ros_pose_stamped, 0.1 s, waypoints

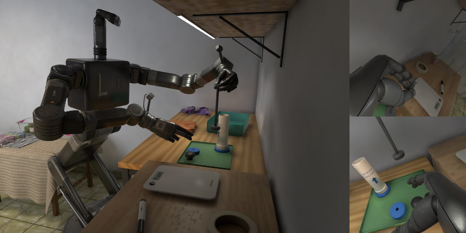R 500 21 115, 9 83 -56, 99 -11 -1, 96, tips 15 -12 123, 24 106 124, 6 106 126, -10 40 66, -21 39 59. L 647 84 325, -16 -87 -46, -98 18 0, 4, tips 15 -37 125, 24 -56 125, 6 -56 126, -10 -43 56, -22 -42 51. Base. Camera 1055 -819 437, -55 80 -24, 82 57 1
right_pose: {position: {x: 0.5001, y: 0.0212, z: 0.1145}, orientation: {x: -0.658, y: -0.589, z: -0.348, w: 0.316}}
right_gripper: {position: 0.0960}
right_thumb: {thumb_x: 0.0148, thumb_y: -0.0117, thumb_z: 0.1227}
right_index: {index_x: 0.0239, index_y: 0.1057, index_z: 0.1243}
right_middle: {middle_x: 0.0059, middle_y: 0.1063, middle_z: 0.1255}
right_ring: {ring_x: -0.0097, ring_y: 0.0402, ring_z: 0.0665}
right_little: {little_x: -0.0210, little_y: 0.0387, little_z: 0.0593}
left_pose: {position: {x: 0.6470, y: 0.0837, z: 0.3251}, orientation: {x: 0.548, y: -0.658, z: 0.332, w: 0.397}}
left_gripper: {position: 0.0041}
left_thumb: {thumb_x: 0.0147, thumb_y: -0.0371, thumb_z: 0.1245}
left_index: {index_x: 0.0240, index_y: -0.0562, index_z: 0.1253}
left_middle: {middle_x: 0.0061, middle_y: -0.0563, middle_z: 0.1256}
left_ring: {ring_x: -0.0105, ring_y: -0.0431, ring_z: 0.0559}
left_little: {little_x: -0.0223, little_y: -0.0423, little_z: 0.0507}
base: {forward: 0.0000, left: 0.0000, turn_left: 0.000}

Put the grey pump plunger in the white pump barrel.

right_pose: {position: {x: 0.5001, y: 0.0208, z: 0.1147}, orientation: {x: -0.657, y: -0.589, z: -0.348, w: 0.316}}
right_thumb: {thumb_x: 0.0148, thumb_y: -0.0119, thumb_z: 0.1227}
right_index: {index_x: 0.0230, index_y: 0.1048, index_z: 0.1243}
right_middle: {middle_x: 0.0058, middle_y: 0.1062, middle_z: 0.1254}
right_ring: {ring_x: -0.0098, ring_y: 0.0410, ring_z: 0.0660}
right_little: {little_x: -0.0208, little_y: 0.0387, little_z: 0.0593}
left_pose: {position: {x: 0.6452, y: 0.1032, z: 0.3538}, orientation: {x: 0.554, y: -0.652, z: 0.337, w: 0.393}}
left_gripper: {position: 0.0008}
left_thumb: {thumb_x: 0.0161, thumb_y: -0.0501, thumb_z: 0.1204}
left_index: {index_x: 0.0224, index_y: -0.0487, index_z: 0.1225}
left_middle: {middle_x: 0.0058, middle_y: -0.0510, middle_z: 0.1233}
left_ring: {ring_x: -0.0107, ring_y: -0.0433, ring_z: 0.0559}
left_little: {little_x: -0.0219, little_y: -0.0423, little_z: 0.0507}
base: {forward: 0.0002, left: 0.0005, turn_left: 0.000}
